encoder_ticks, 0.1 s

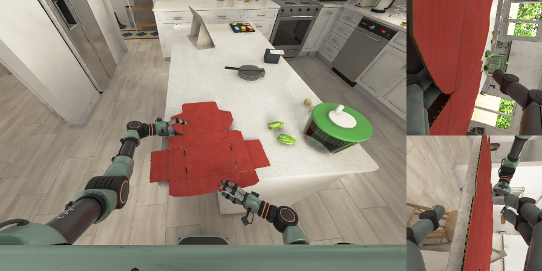R joints -33 11 108 99 -55 -103, 335 -89 7, 50 85 -18, 9 15 98, 79, tips 0 -49 146, 12 47 147, -12 48 147. L joints 33 8 48 83 -75 85, 646 101 51, 30 -92 -26, 9 -25 96, 50, tips 0 34 146, 12 -33 147, -12 -33 147. Torso joints 807. Base. Head 0 52. Camera 128 0 648, 62 0 -79, 0 -100 0
1667,2179,3274,3172,1425,881,79,0,-49,146,12,47,147,-12,48,147,2423,2139,2592,2996,1191,3013,50,0,34,146,12,-33,147,-12,-33,147,807,0,0,2048,2047,2639

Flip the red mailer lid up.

1615,2202,3308,3205,1440,855,80,0,-49,146,12,48,146,-12,48,146,2424,2139,2587,2998,1192,3009,51,0,34,146,12,-36,148,-12,-34,147,807,0,0,2048,2047,2639
